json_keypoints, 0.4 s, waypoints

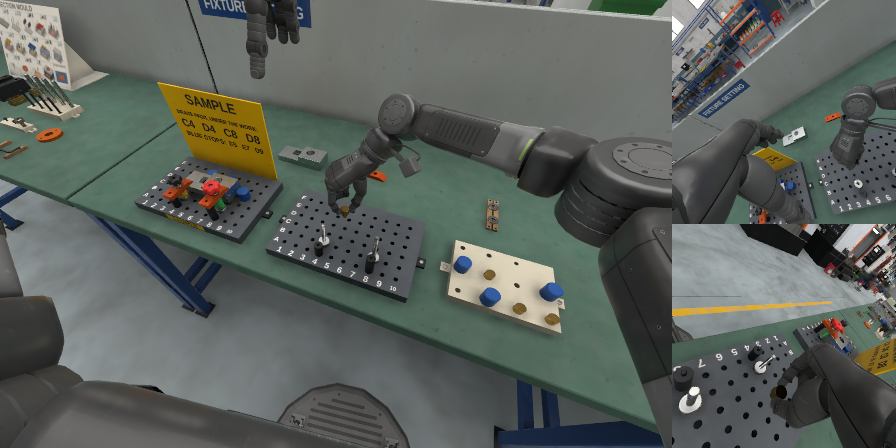R 477 83 106, -1 0 -100, -37 93 0, 6, tips 16 32 124, 16 61 126, 7 45 63, -10 43 56, -22 42 51. L 430 168 429, 0 0 -100, -100 0 0, 96, tips 15 12 123, 21 -106 124, 4 -106 125, -13 -107 122, -28 -104 102. Base. Head 12 50. Camera 75 17 548, 62 13 -77, 20 -98 0
{"right": {"points": [477.8, 82.9, 226.2, 481.5, 70.4, 106.2, 471.9, 94.6, 106.3], "thumb": [15.5, 31.6, 124.2], "index": [16.2, 60.6, 125.6], "middle": [6.7, 44.7, 62.6], "ring": [-10.4, 43.4, 55.6], "little": [-22.1, 42.1, 50.9]}, "left": {"points": [430.0, 167.6, 548.5, 371.7, 167.6, 428.7, 487.7, 167.8, 428.3], "thumb": [15.1, 12.0, 123.1], "index": [21.1, -105.7, 124.2], "middle": [4.0, -106.2, 125.3], "ring": [-12.5, -106.9, 121.5], "little": [-28.1, -104.4, 102.2]}, "base": [0.0, 0.0, 0.000], "head": [0.205, 0.869]}

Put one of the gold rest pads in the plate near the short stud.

{"right": {"points": [489.8, 112.1, 181.3, 493.1, 102.4, 61.3, 486.2, 121.2, 61.3], "thumb": [18.0, 48.7, 119.0], "index": [18.6, 43.3, 119.4], "middle": [6.7, 44.7, 62.5], "ring": [-10.7, 43.7, 55.4], "little": [-21.6, 42.1, 51.0]}, "left": {"points": [429.5, 167.6, 548.7, 371.4, 167.5, 428.7, 487.4, 167.7, 428.7]}, "base": [0.1, 0.1, -0.001], "head": [0.203, 0.869]}
